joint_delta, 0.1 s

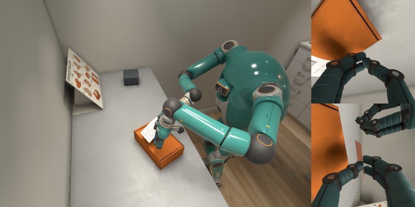R joints 73 11 -60 103 -5 -67 64, 507 217 166, 79 56 -26, 23 13 96, 0, tips 0 -6 145, 12 6 147, -12 7 146. L joints 85 81 -59 100 90 -84 -56, 529 335 151, 20 -2 -98, 10 100 0, 0, tips 0 7 145, 12 -3 146, -12 -3 146. Torso joints 456. Base. Camera 564 806 831, -3 -74 -68, -100 3 2

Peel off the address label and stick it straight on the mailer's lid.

R466513484505473529507500t500509496i500491496m500492496 L529400477444457491543501t500499500i500501500m500501500 B500500500
